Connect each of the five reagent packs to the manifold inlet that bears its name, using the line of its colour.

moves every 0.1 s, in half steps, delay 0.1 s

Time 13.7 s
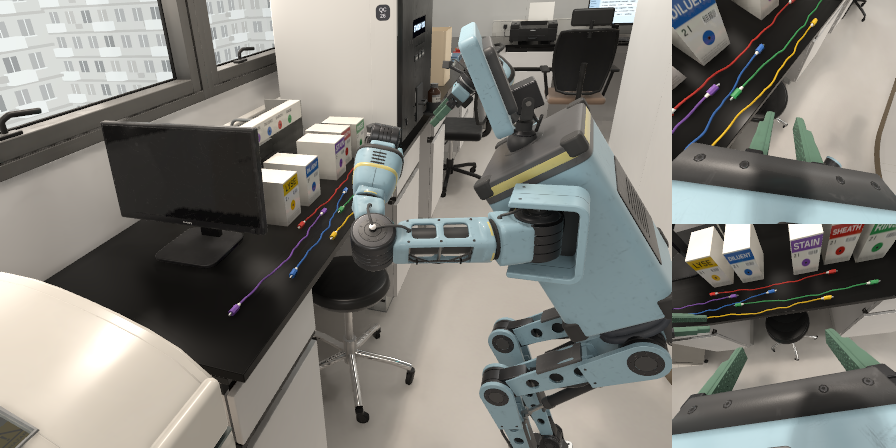C527 R566601625438576517527500596110e638603665 L521629579498576565600500503028e508622474

B517466504
B518464504
B519463505
B520463505
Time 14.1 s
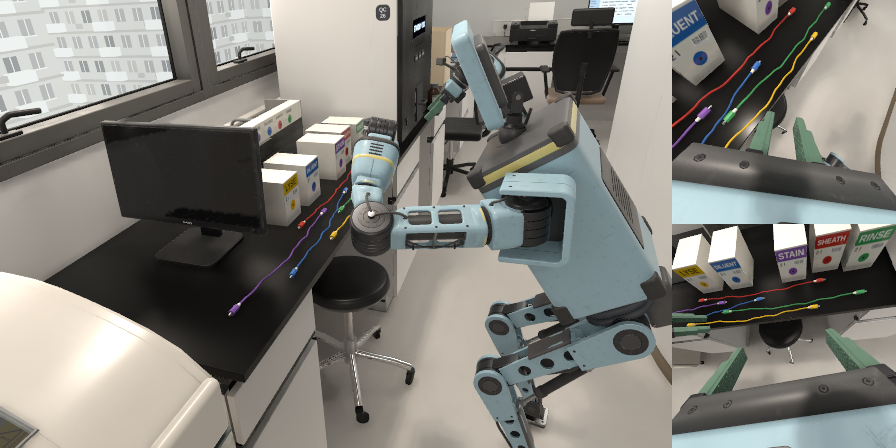C527 R565601641438576516526500597110e636603682 L520629594497576565600500505028e508622489

B520462504
B520461504
B519462505
B519462505
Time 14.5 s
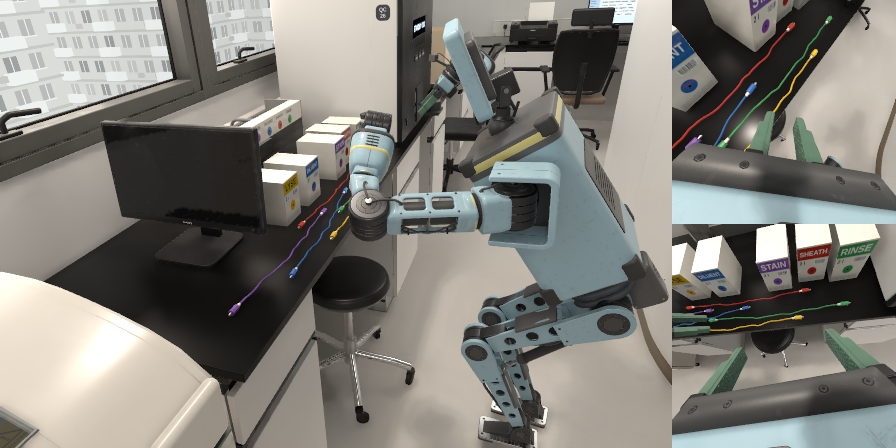C527 R563601659437576515524500597110e633603700 L518629612496576565600500506028e508622506

B519462505
B519464504
B519465504
B518466504
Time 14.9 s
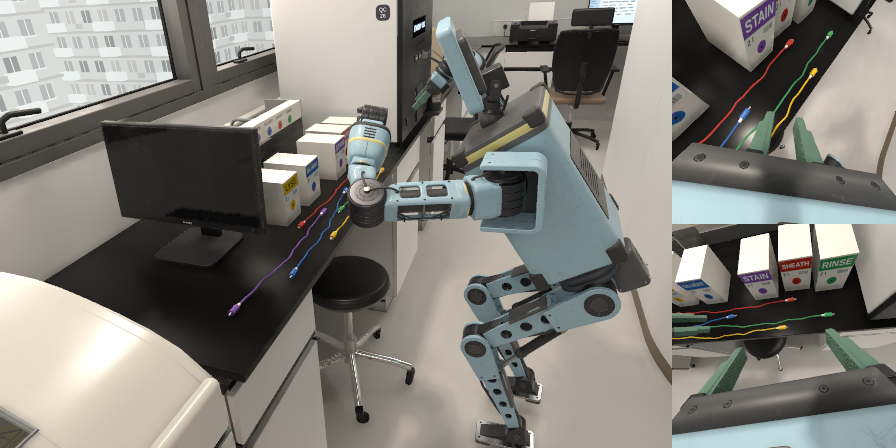C527 R560601675437576514523500597110e630603719 L516629627495576565600500507028e508622523

B516468504
B515470504
B514472504
B513475503
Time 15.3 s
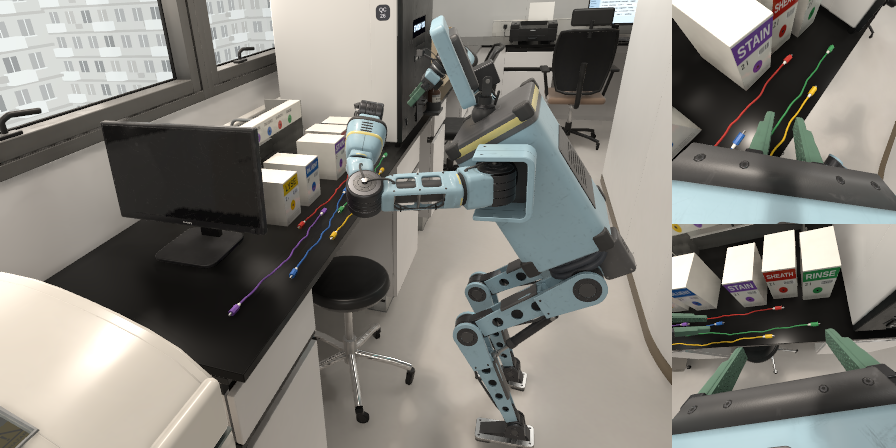C527 R558601691437576514522500598110e627603735 L514629643494576565600500509028e507622537

B512477503
B510480502
B509483502
B507487502
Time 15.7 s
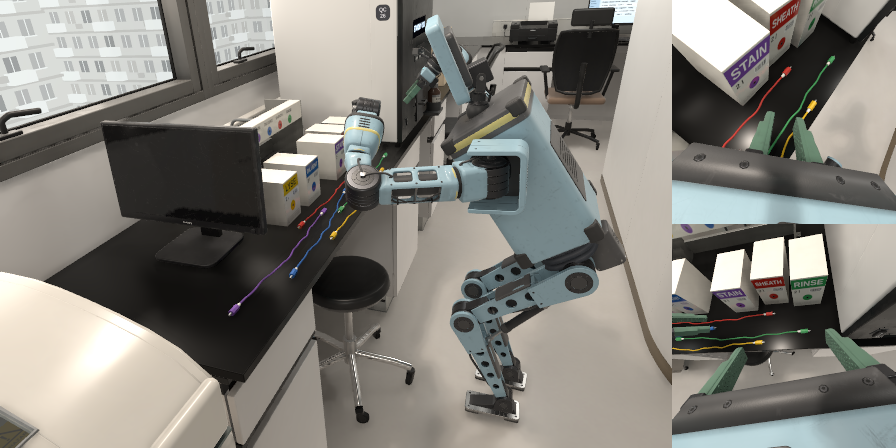C527 R556601702437576513521500598110e625603746 L513629653494576565600500510028e507622548

B505490502
B503493501
hold
hold
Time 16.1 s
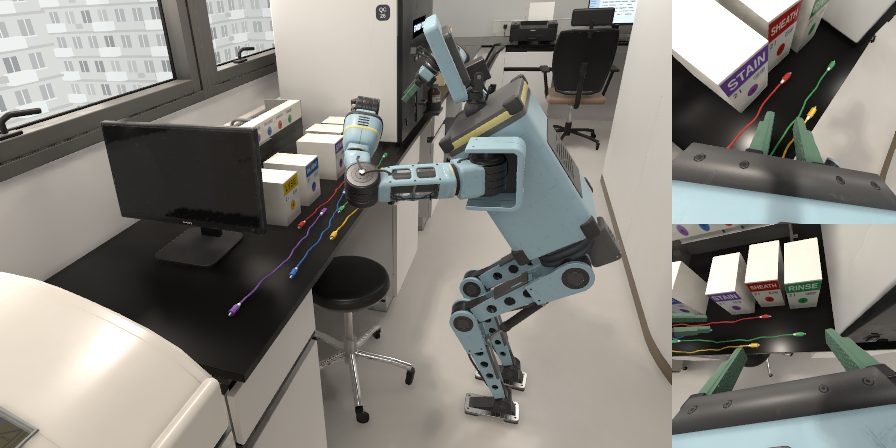C527 R555601706437576513520500598110e624603752 L512629657494576565599500510028e507622552

hold
hold
hold
hold
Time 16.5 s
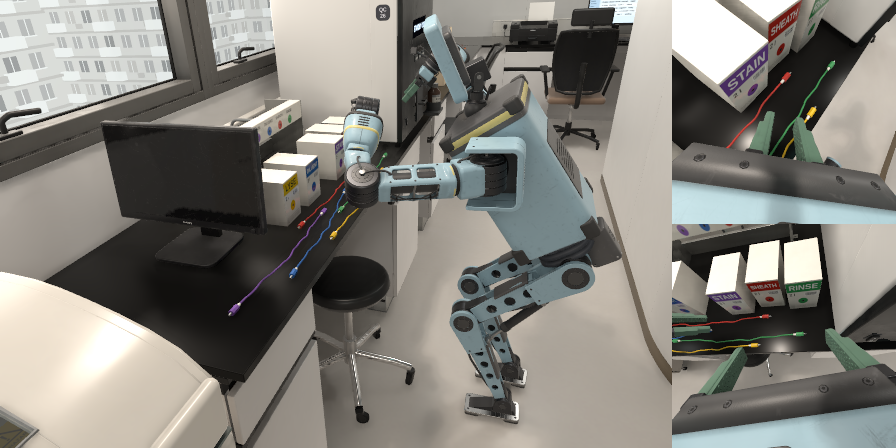C527 R555601705437576513520500598110e624603752 L513629656494576565599500510028e507622552

hold
R495500488500500498500 L497504510500502500500
R491500474500502496500 L493508522500506500500
R482502453498504494500e457464480 L486514543500510500500
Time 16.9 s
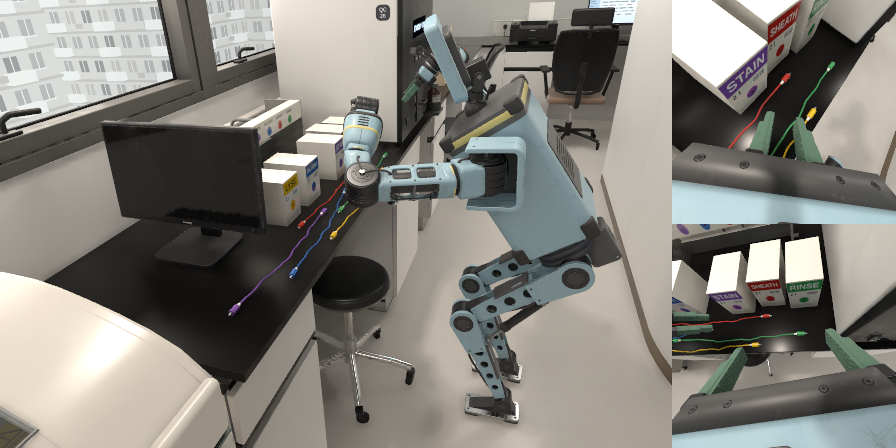C527 R555601704438577513521500598110e623603751 L512629658494576565600500509028e507622553

R472502431498504492500e442450471 L479520557502512500500
R464496422495504488500e420448456 L477528559502512502500
R456490428495504484500 L477532551500510502500
R447474477495504482500 L476530535500506500500
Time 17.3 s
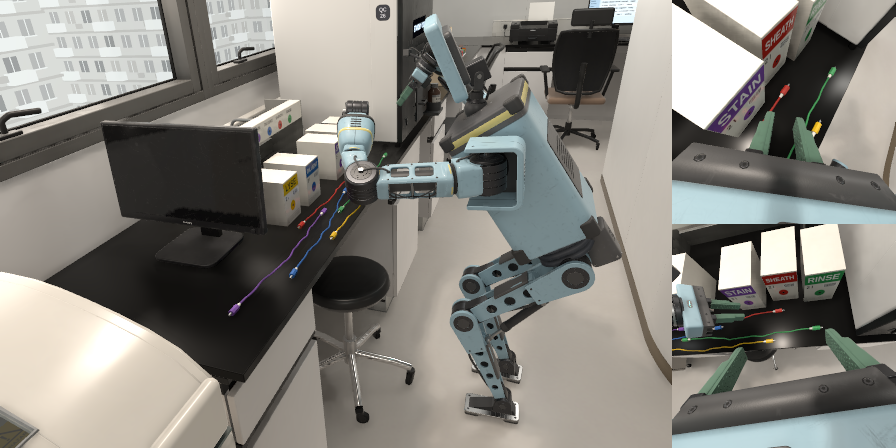C527 R548601689444582513524501597110e609593745 L508634670500575566600500500028e507625562

R435460525495504482500 L479526517
R424464538495506486500 L480516509
R411474525497508490500 L480506507
R403480513498510492500 L480500505
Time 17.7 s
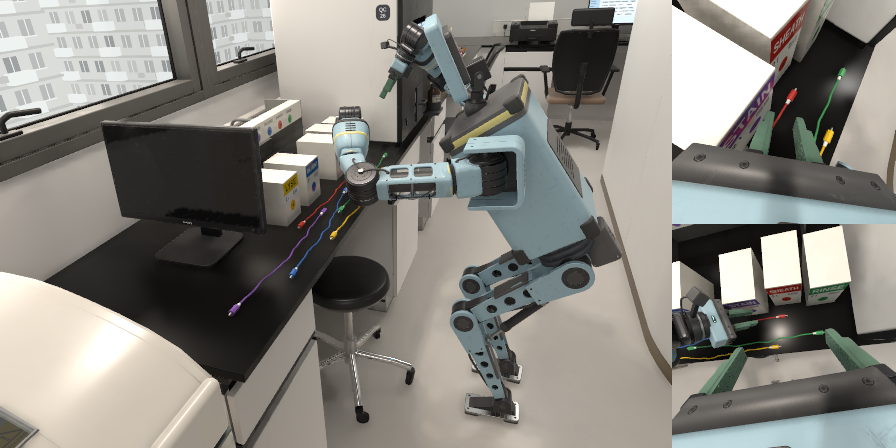C527 R535594692454588512527501596110e597588737 L504639674502575566600500498028e508627566

R400486509498512492500e449478447 L480500505
R401494513500512494500 L482500507
R401504517500510496500 L476500507
R403526523498508494500 L472500509
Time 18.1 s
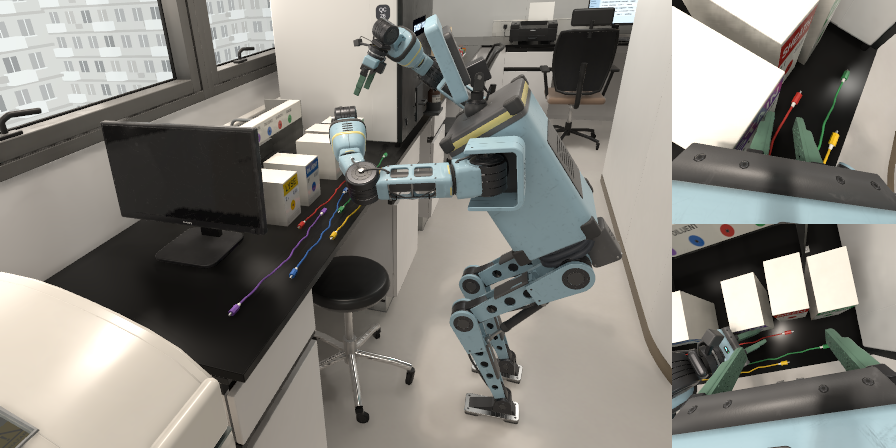C527 R512592695462592514536500593110e586584726 L500639675502575566600499497027e508628568

R411546531498506494500 L470500508
R422560536498502496500 L472500505
R432570538500500496500 L476500503
R438576541500500494500e475528483 L482500501
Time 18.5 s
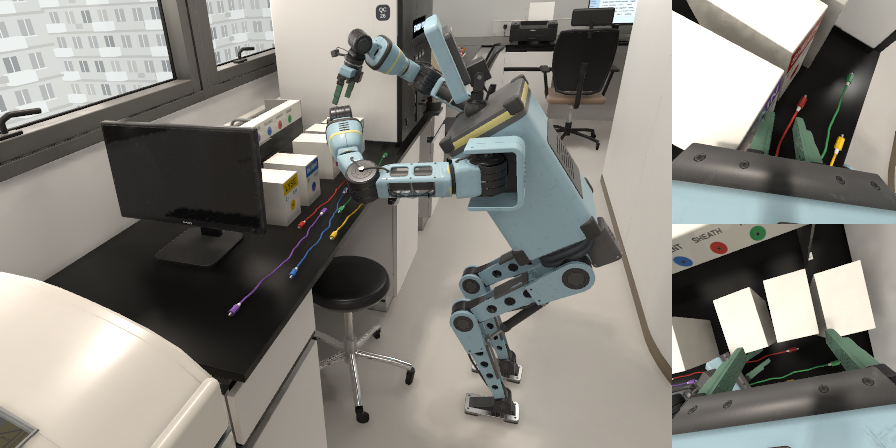C527 R496600700467594514540501592110e576587717 L497639677503575566600499497027e508627571

R438576539498500494500
R444568537498498496500 L490500499500498502500
R452562532500498498500 L492500498
R463544524500500498500
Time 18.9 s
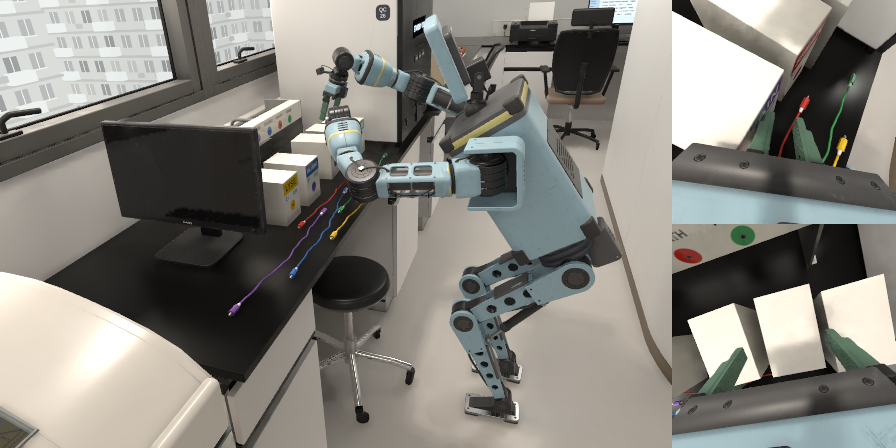C527 R482618709472595512539500592110e569594711 L496639677503575566600499497027e509627571

R477528513
R488512507500500500500
hold
hold
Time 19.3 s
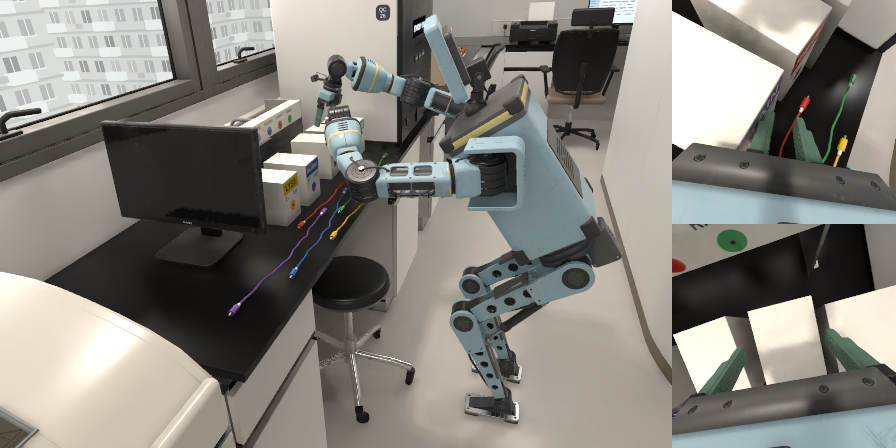C527 R478623712473596511539500592110e566596706 L496639677503575566600499497027e509627571

hold
L504500496
L516500491
L533500488
L542502492500500500503e497498484
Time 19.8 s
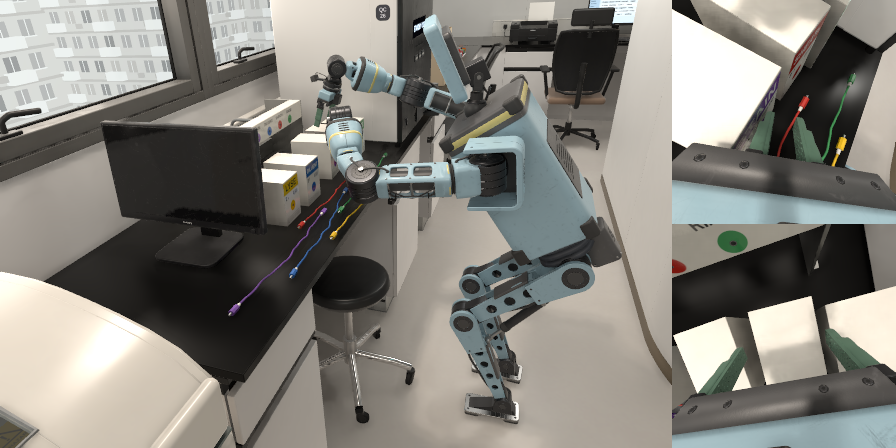C527 R478623712473596512539500592110e566596706 L497639676502575566600500498028e508627570

L539516524500500500500
L531528559500500500504
R500502500 L528538575
L522538569500498500500
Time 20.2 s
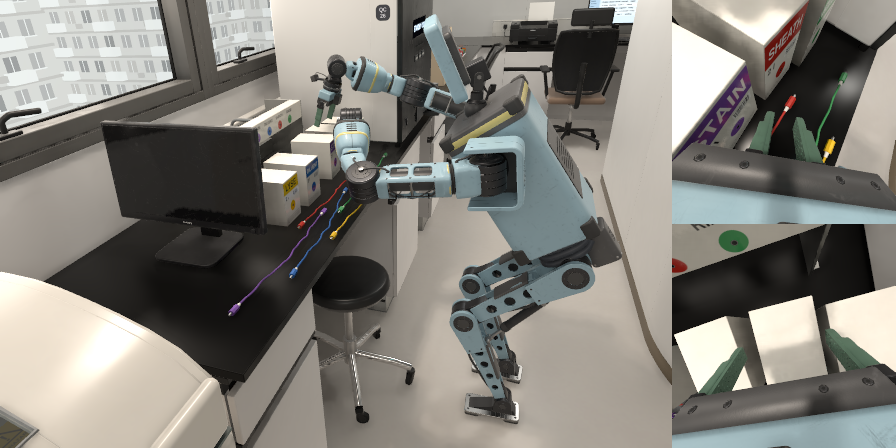C527 R478623712473596512539500592110e566596706 L505642681502575566600500498028e509628573

L512542543
L503542520
L494536506
L490522505
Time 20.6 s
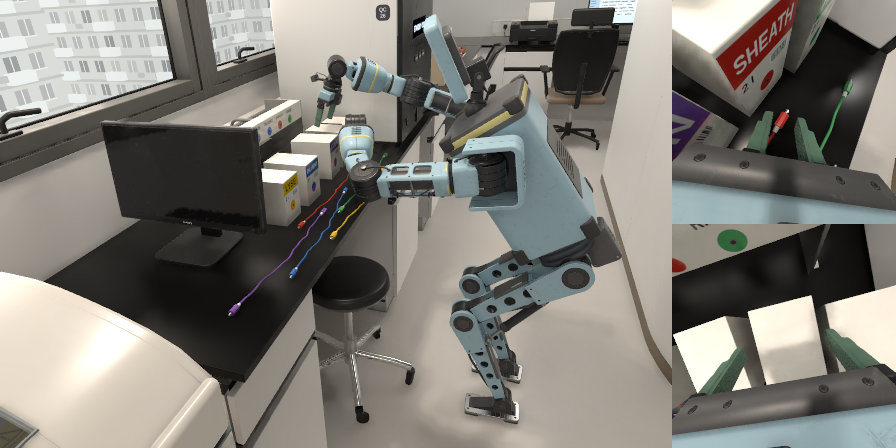C527 R478623712473596512539500592110e566596706 L508651691501575566600500499032e512632581

L492510504
hold
hold
hold
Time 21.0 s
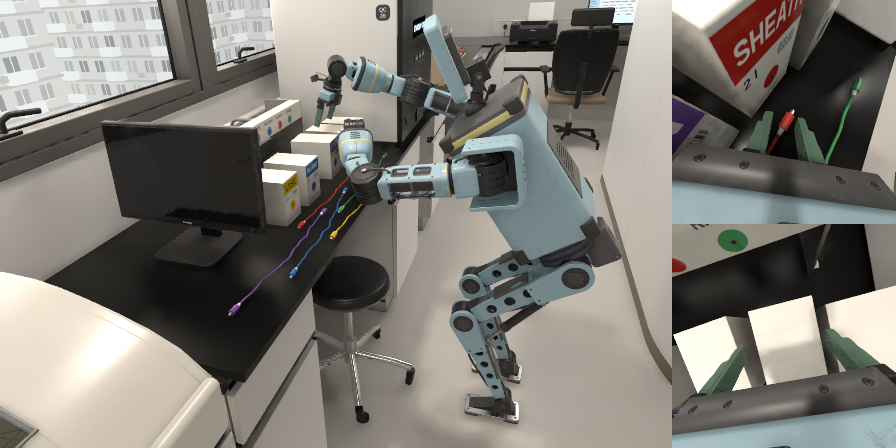C527 R478623712473596512539500592110e566596706 L507654692501575566600500499032e512634582

hold
L502500500
L506502502
L508506506500502500500
L506506506
L504508502
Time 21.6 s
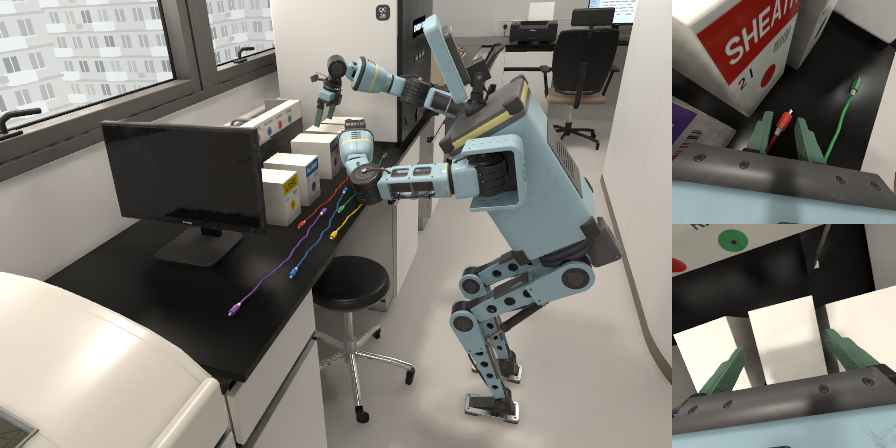C527 R478623712473596512539500592110e566596706 L508654693501575566600500498032e513634582

L502512500
L500512500
L498510500
L500510500
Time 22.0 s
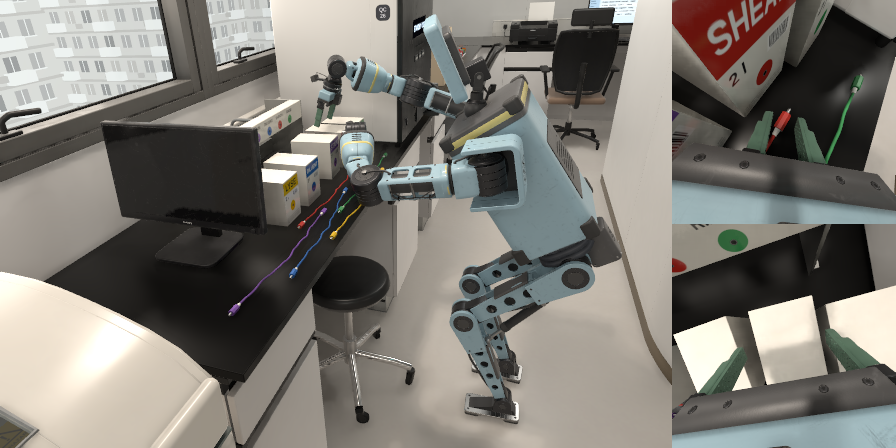C527 R478623712473596512539500592110e566596706 L509657693502575566600500498032e513635582

L500512500
L500512500
L500512500
L500500500
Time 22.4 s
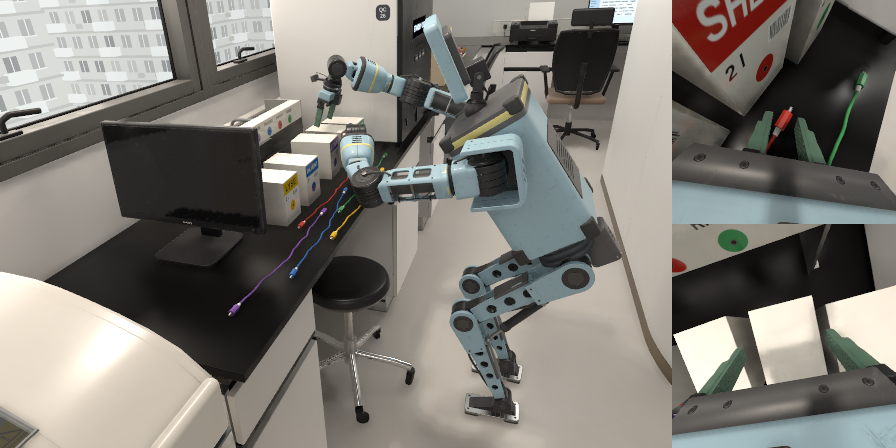C527 R478623712473596512539500592110e566596706 L509659693502575566600500498032e513637582

hold
hold
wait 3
L500500500500500500468
hold
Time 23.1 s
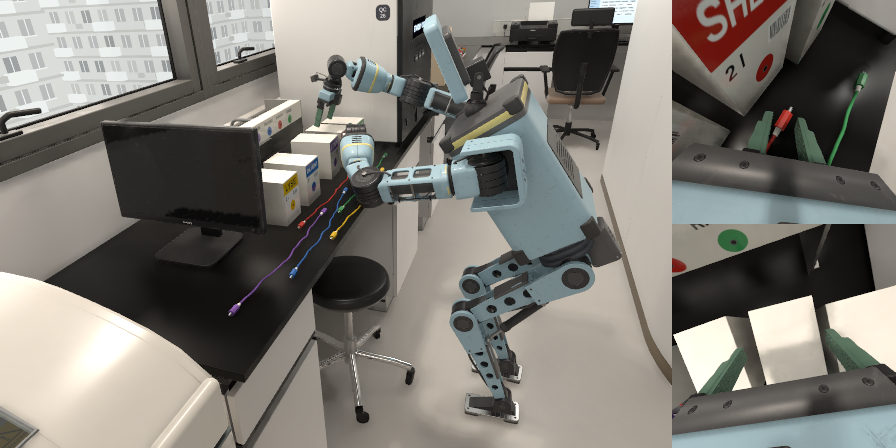C527 R478623712473596512539500592110e566596706 L509659693502575566600500498032e513637582

hold
hold
hold
hold
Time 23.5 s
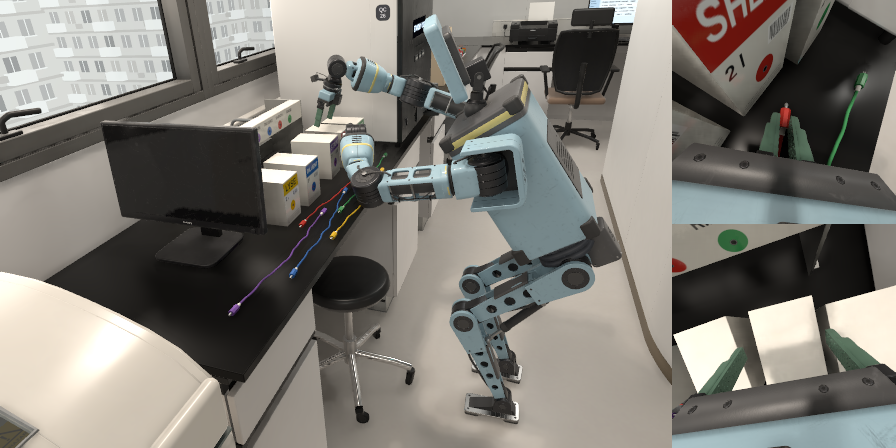C527 R478623712473596512539500592110e566596706 L509659693502575566600500498013e513637582

R502510502500498500500 L500488498
R504522502500496500497 L500474498500498500500
R504534504 L500464500504488496500
R502540502 L500462500506478492500
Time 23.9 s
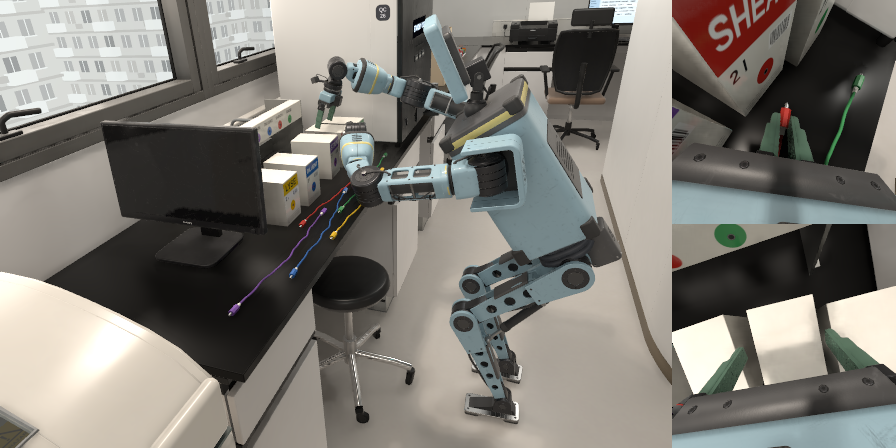C527 R479625712473596511538500593107e566598709 L508656693501575566600500499012e513635582

R500544502 L500472498507472490500
R500542500 L500488498509468490500
R500536500 L500496496509466490500
R500528500 L500496496509468488500
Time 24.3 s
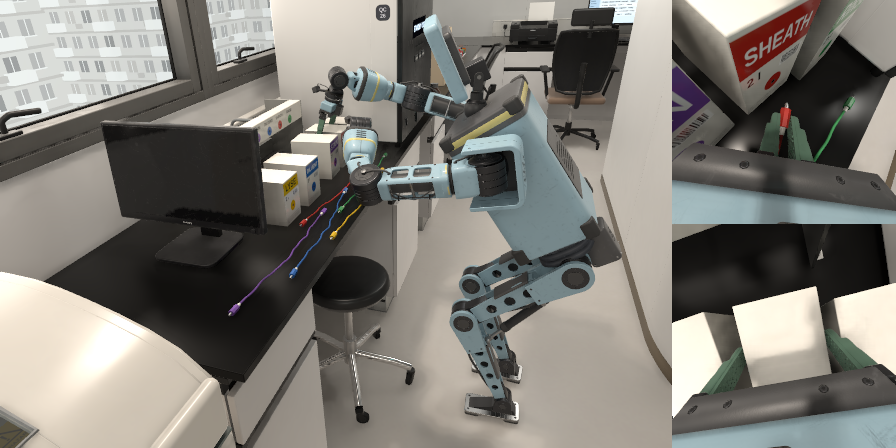C527 R479635713473596511537500593107e568604714 L508650693493572569598492519012e512635581

R498530500 L498496498509468488500
R498528500494500498500 L498498498507466488500e500504498
L498498498507466488500
L496496496509468490500
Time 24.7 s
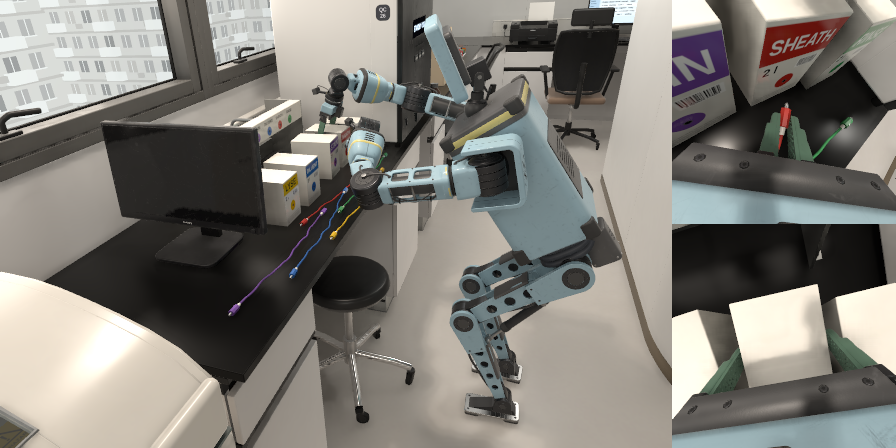C527 R479635713473595514536496593107e567604713 L509649691481568571589482542012e512637580

L498498496509468490500
L498498498507466488500
L500496498507466488500
L500496496509468488500
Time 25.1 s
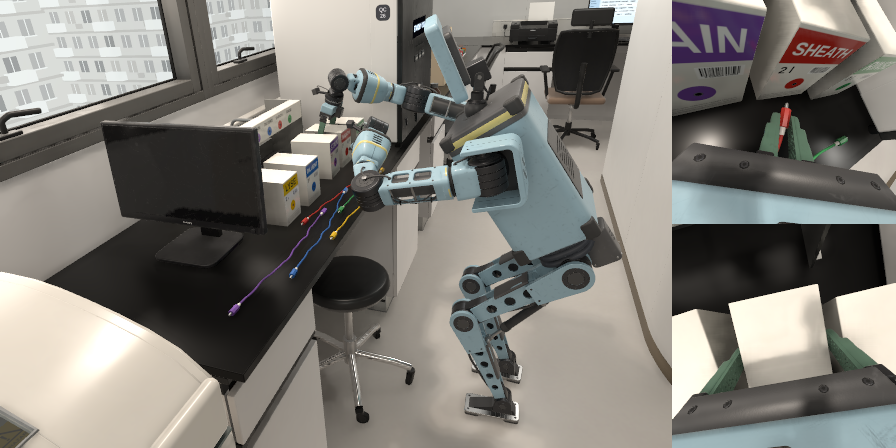C527 R479635713474595515536496593107e567604713 L508648690469566569574471561013e513639581

L498498496509468488500e505504510
L496500496507466490500
L498498496507466490500
L500498496507468488500
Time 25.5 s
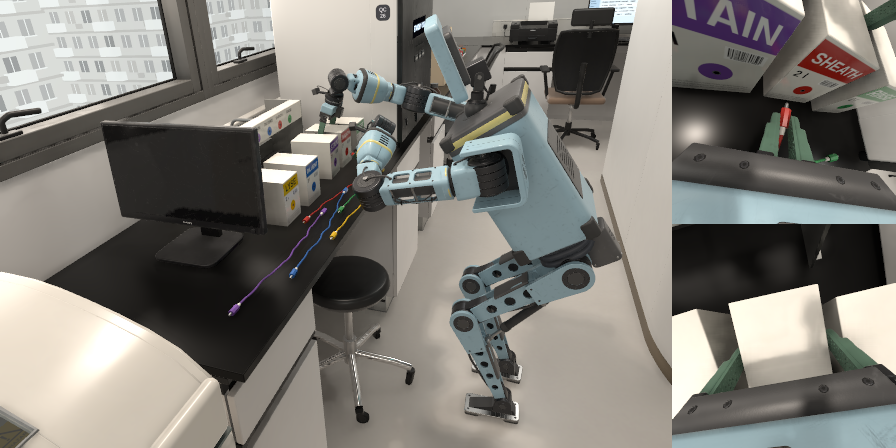C527 R479635713474595515536496593107e567604713 L508647689458564564554461575013e515640584

L500498496505476490500
L500500498504482494500
hold
hold
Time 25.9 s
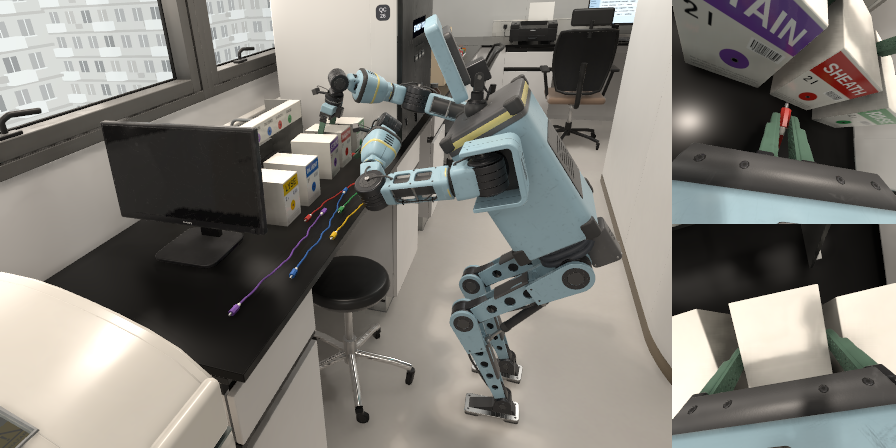C527 R479635713474595515536496593107e567604713 L508647688451565559537454581013e516642588

L498502502500500500500
R496524500490502503483
hold
hold
hold
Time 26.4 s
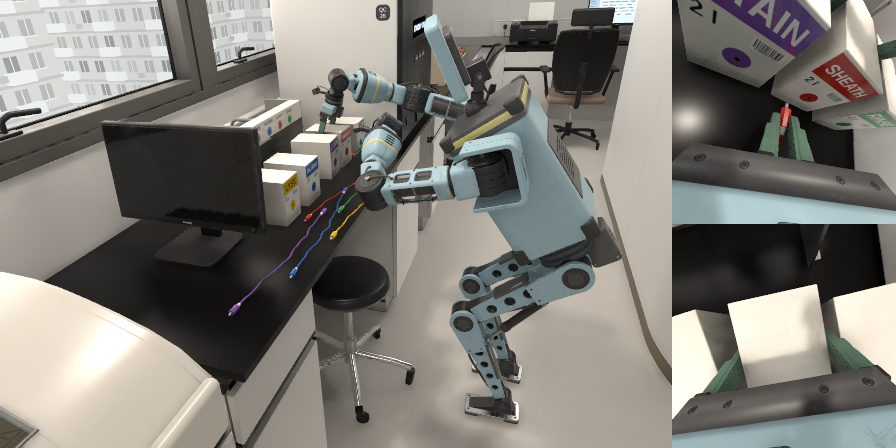C527 R479635713474595515536496593101e567604713 L508647688450565558534454582013e517642588

hold
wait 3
L494502502
hold
hold
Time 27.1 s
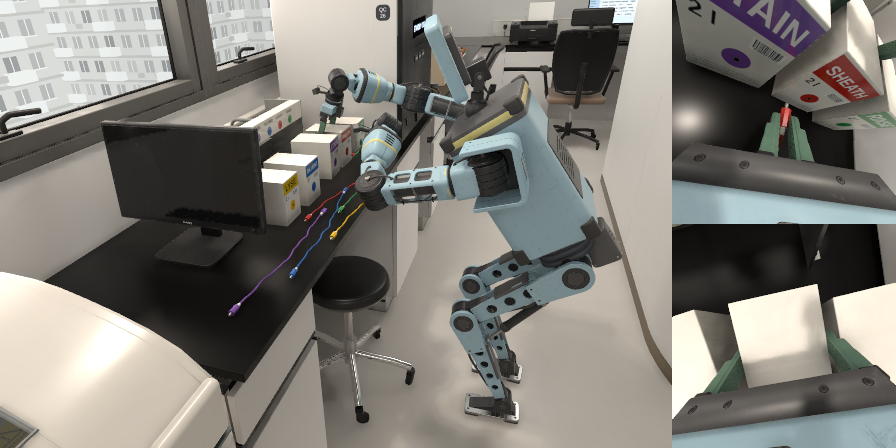C527 R480635713474595515536496593100e567604713 L508647688450565558534454582013e517642588

L498502500
hold
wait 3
R494526494 L499504510
R494528494 L499504520
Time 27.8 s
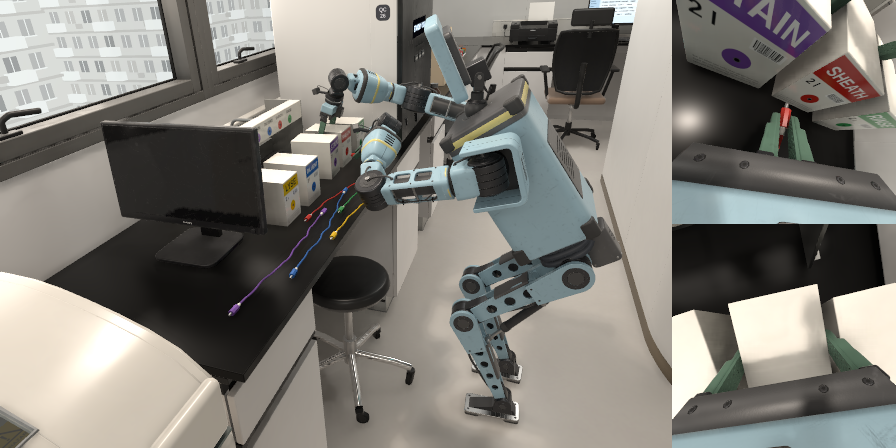C527 R480635713474595515536496593100e567604713 L508647688450565558534454582013e517642588

R494530494 L502506536
R494532494 L500508548
L497508550e516488535
R494534494 L492506544e514486529
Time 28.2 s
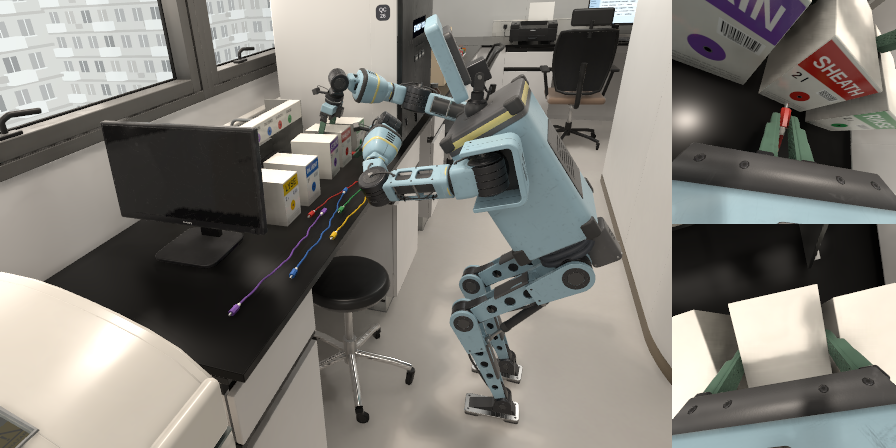C527 R480635713474595515536496593100e567604713 L509648696450565558534454582013e519641594

L488502531502500500500
L485502517
L488502507
hold
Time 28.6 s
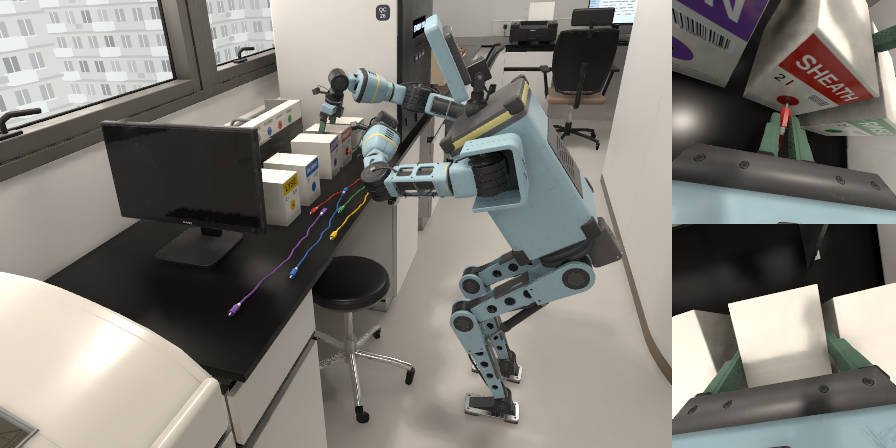C527 R480635713474595515536496593100e567604713 L507648702450564558534453581013e522639598

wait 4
L496502502
L492502504
L488500507
L486500507
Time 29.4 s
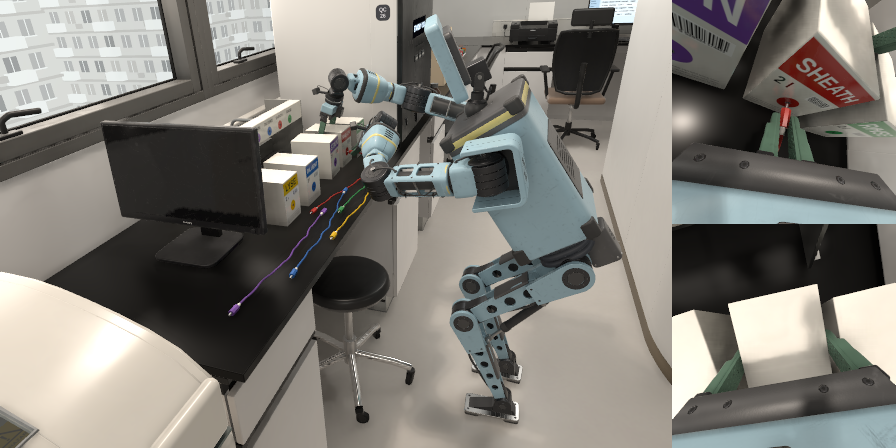C527 R480635713474595515536496593100e567604713 L506648702450564558534453581013e522639598

L482500507
L478502507
L474502509502500504500
L471500512502498506500
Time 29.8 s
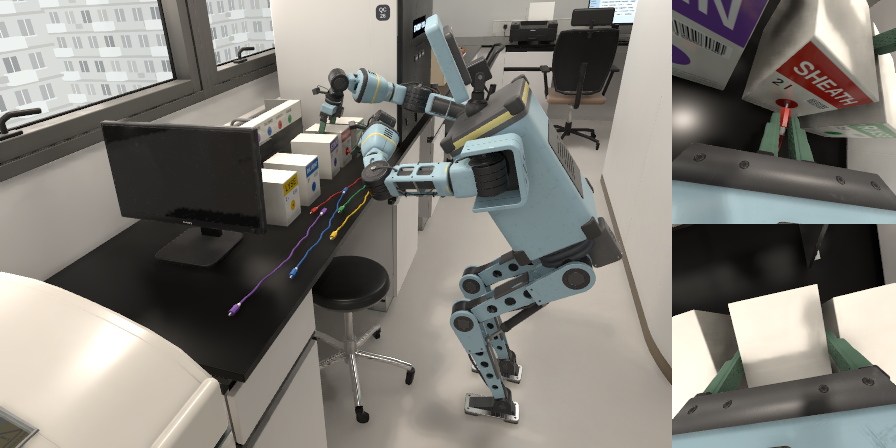C527 R480635713474595515536496593100e567604713 L506648702451566558534453582013e522639599

L469500512502498506500
L467498514
L463498514504498508500
L461496514506498510500
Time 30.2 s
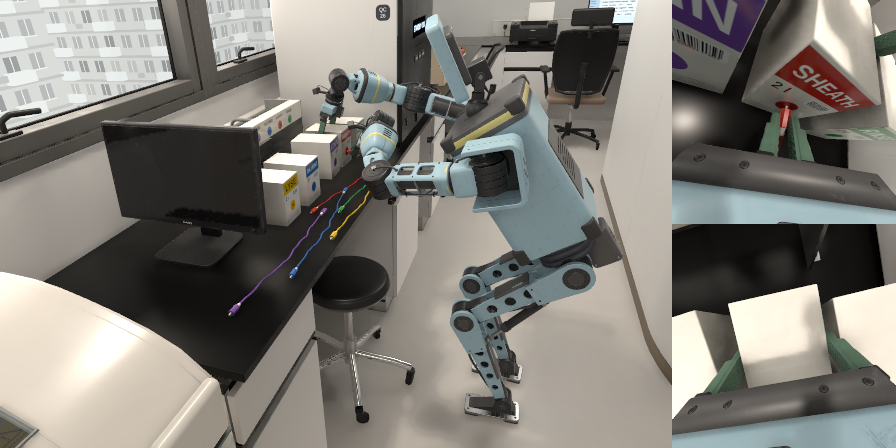C527 R479635713473595515536496593100e567604714 L504648703451566557535454582013e522638599

R498536492 L459494514
L457494514506498510500
L459494514
L459494514
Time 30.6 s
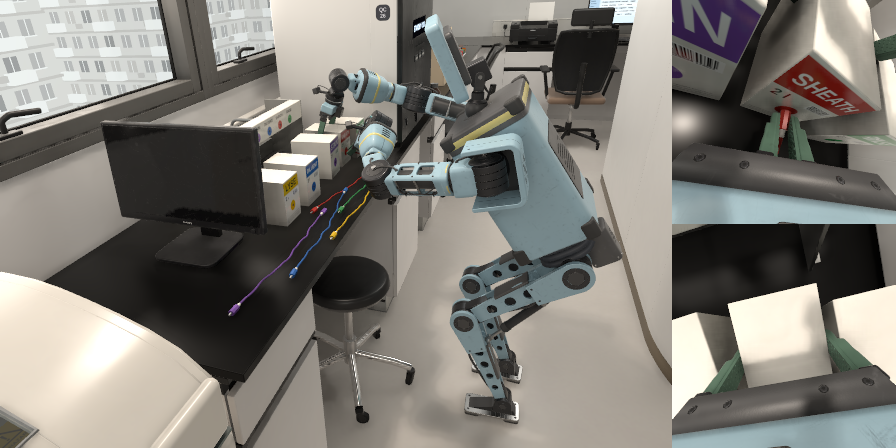C527 R479635714472595515537496593100e568604714 L502648704451565558536454581013e522638600

R496504502500500500500 L496502500502498500500
R496506502500500498500
R498504502
hold
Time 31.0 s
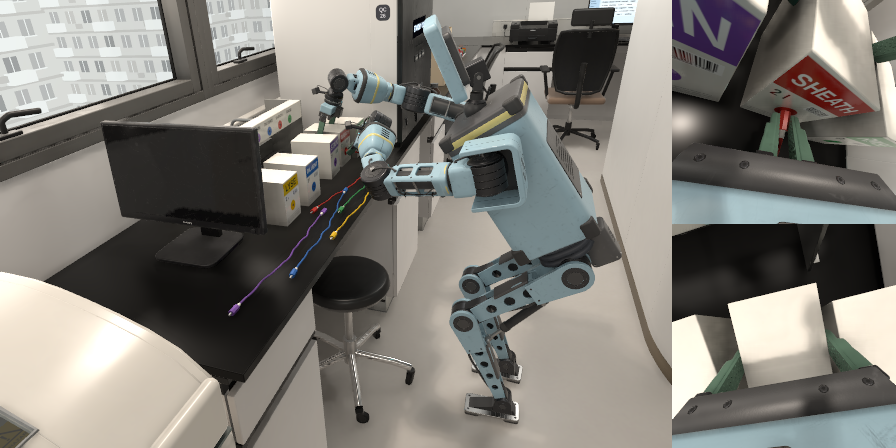C527 R479635714473595515538496593100e567604713 L502648704451564559535453581013e522639599

hold
hold
R498504502498498502510 L498502500500498502517
hold
hold
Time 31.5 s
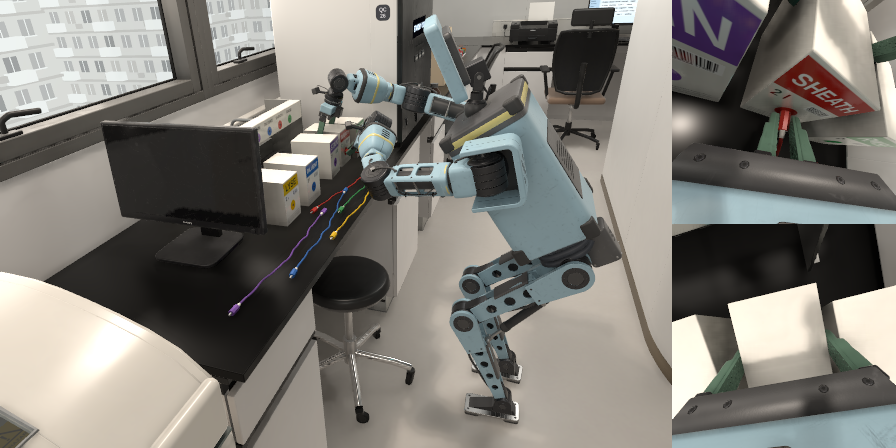C527 R479635714473595515537496593105e567604713 L502648704450564559535453581023e522639599

L500500500
hold
R498504504
hold
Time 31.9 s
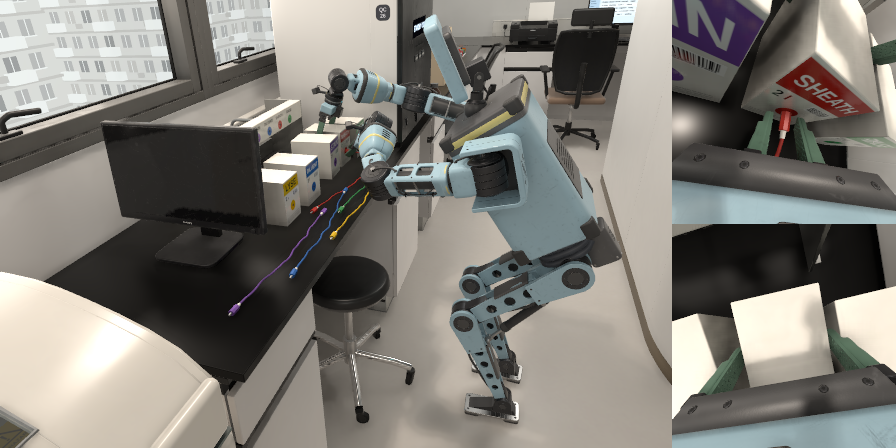C527 R478635713472595515537496593110e567604714 L502648704449563559535453581030e522639599

hold
hold
hold
L500502502
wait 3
R500492504 L508490496
R500476504 L515480485
R502448500500498502500 L520468469500502500500
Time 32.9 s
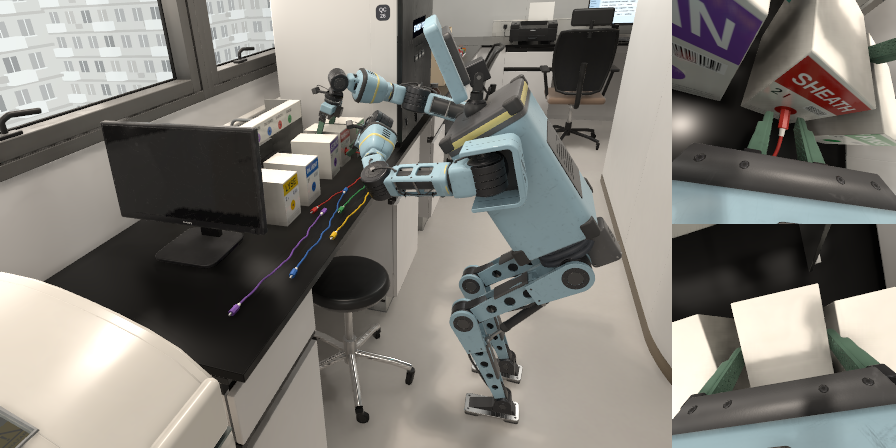C527 R478634714472595514537497593110e567604714 L503647703450563559535453581030e522639599

R507426490502496502500 L523464449498506502500e476490463
R516424465504492506500 L516476423496512502500e465500434
R523434437505486512491 L503494402496518502500e461514408
R530450420503482516500 L495504394494520502500e465522396
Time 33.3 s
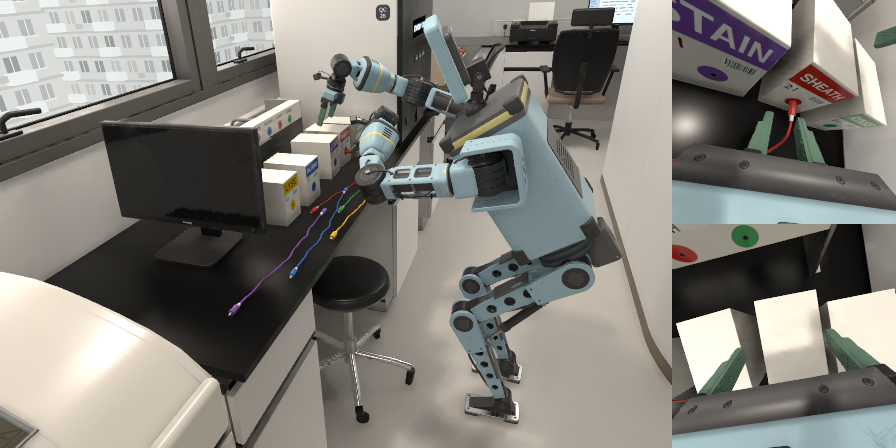C527 R481620709468594514532497595110e568597711 L507641690453564561541455579030e517638591

R537468410501478514470 L495504392494522502500e472518391
R541496408501474512500 L497506394494522502500e480516391
R543518408501470512468 L495504394494522502500e486512387
R543536410501470510500 L495506392494522502500e494508382
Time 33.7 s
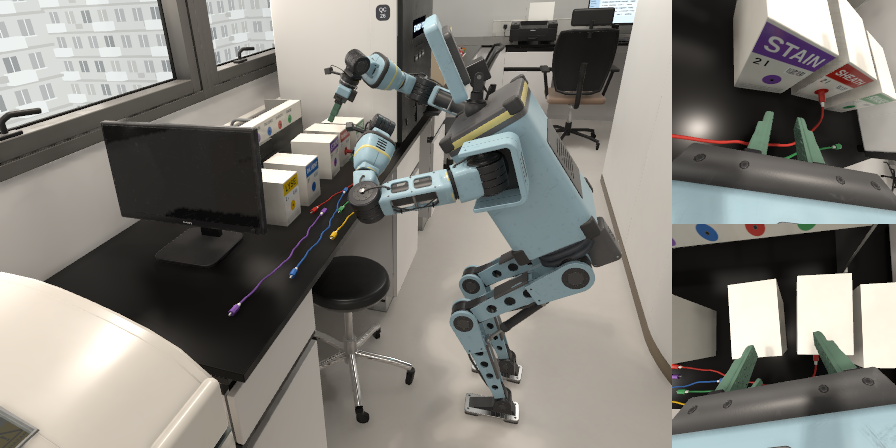C527 R488615689455589509515498599072e573597719 L506642666461565565555459573030e510642567

R541540410498472508474 L497504392494522502500
R535542406498472508500e501526510 L496504390494522504500
R527544404498472508492e492524498 L495504392494522504500
R515544403498474508500e483526485 L495504392494522502500
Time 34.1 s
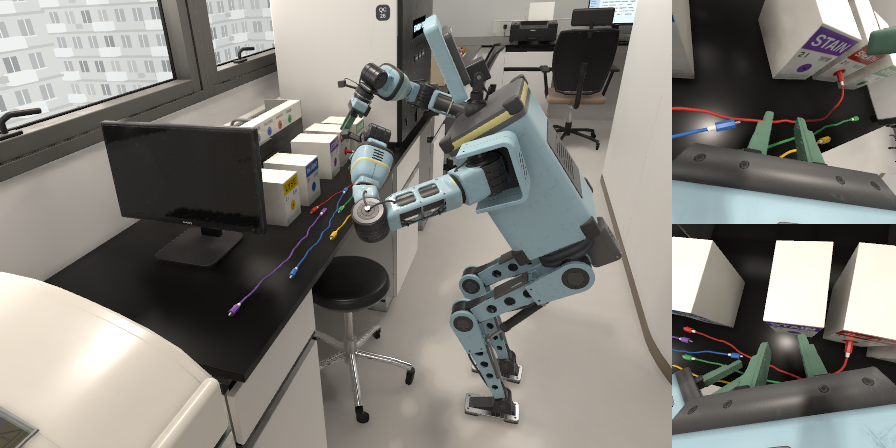C527 R496622672448586500497498600039e574603723 L505642645469566568566463566030e511643541

R507544402498478508500e475526473 L495504392494522502503
R499542402496480508500e472524467 L488502390492516504500
R493540402496482508500 L480496391488508509505
R491538408496484508500 L467488402485496513500
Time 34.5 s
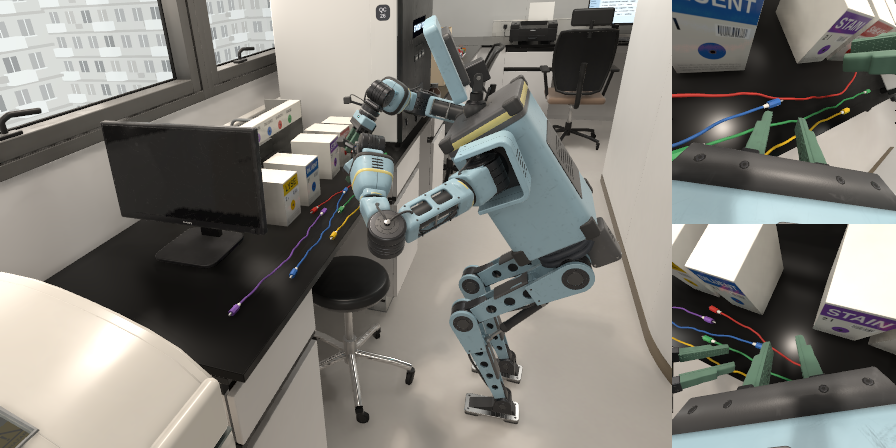C527 R497632648443581488478499597032e569609718 L502643619477569568577470557038e519641515

R492534418498486508500 L459476412483484517500
R493524442498488506500 L468446426483478515500
R496514464498492504500 L485420437487474511500
R499506486 L497408446488474509500
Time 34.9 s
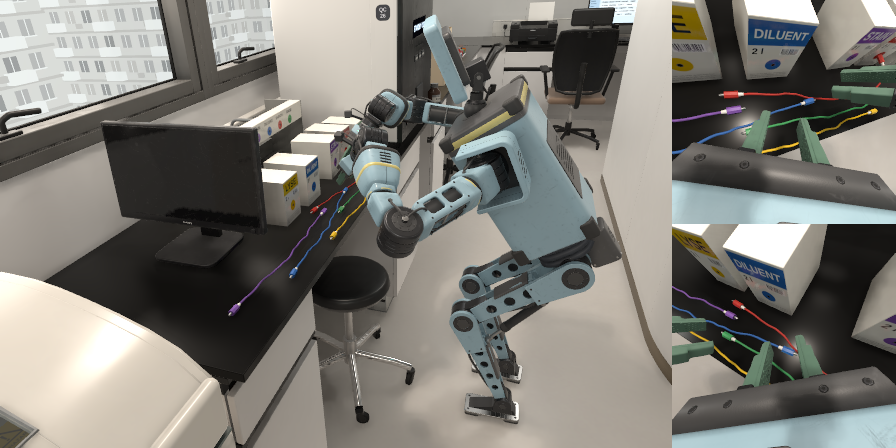C527 R496638632441578481468499595032e563613709 L495634600462573556572485568038e525633503

R500502496 L501404448490474506500
L503402450490474505500e485440517
L504402452490474505500e485438519
L504408454492476504500e495432510
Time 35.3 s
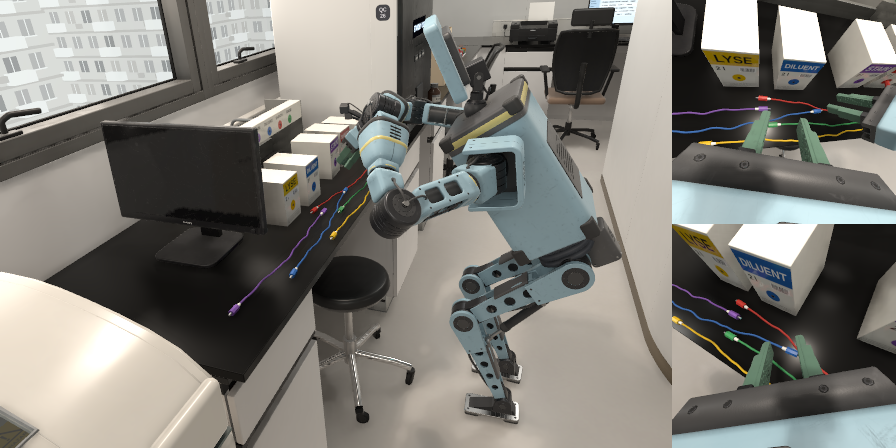C527 R496639631440578480468499595032e563614708 L496613589448575541557494582038e523622505

L504418460492480504500e510426497
L502440468494484504500e514438495
L501464480496490502500e512460495
L500484492e508480496
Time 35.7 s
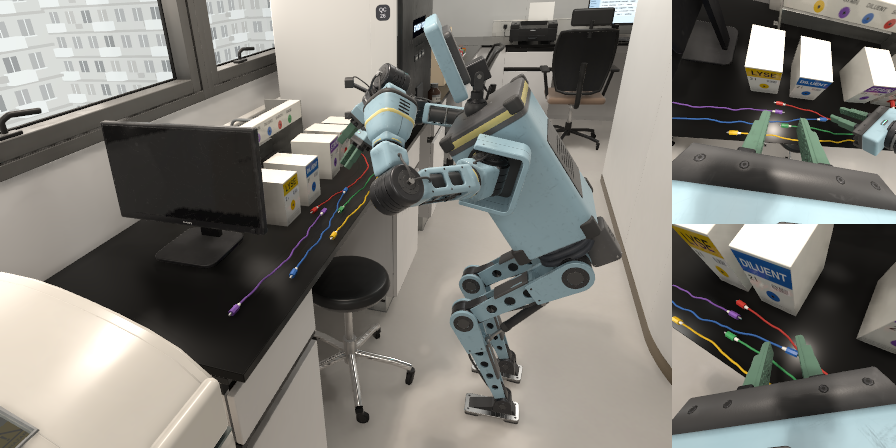C527 R496639631440578480468499595032e563614708 L497598581441575530545500589038e524607505

Le504494496
hold
L500500500
hold
hold
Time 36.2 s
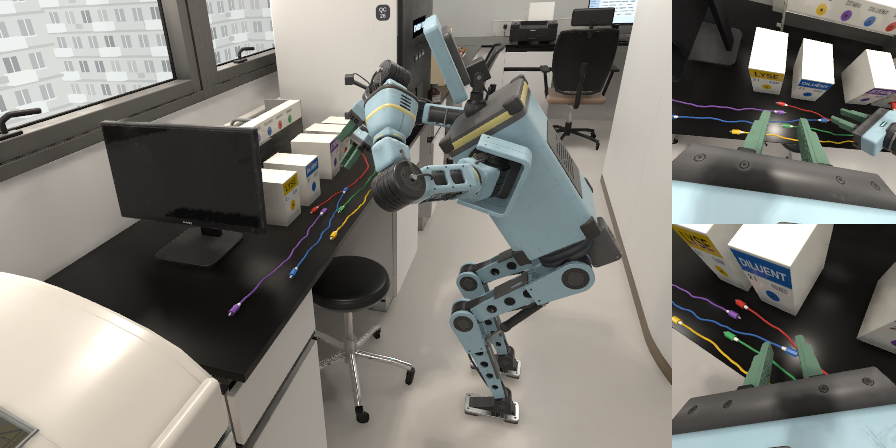C527 R496639631440578480468499595032e563614708 L496596580440575529544501590038e525604505

B500499505
B501496519
B502493537
B503491550
B503490552
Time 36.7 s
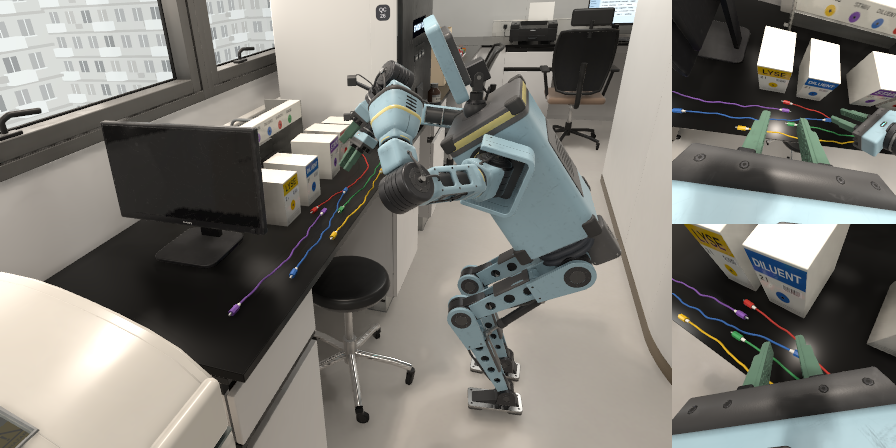C527 R495639625442578477462499593032e557614705 L498596574439575526539501592038e531605500

B502491543
B501495526
hold
hold
